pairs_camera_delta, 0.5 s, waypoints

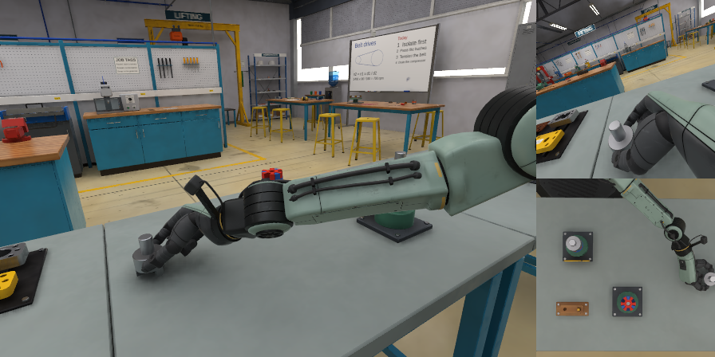R -215 139 551, -78 63 3, -21 -30 93, 29, tips 19 22 148, 20 89 150, 8 52 85, -13 48 75. Camera 336, -4 -95 -31

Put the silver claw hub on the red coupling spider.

position x=+45 y=-47 z=+0 rotation rx=-0.1 ry=-3.6 rz=-1.1 grip=-15 thumb thumb_x=+3 thumb_y=+36 thumb_z=-10 index index_x=+5 index_y=-35 index_z=-10 middle middle_x=+0 middle_y=+0 middle_z=-7 ring ring_x=+0 ring_y=+1 ring_z=-4
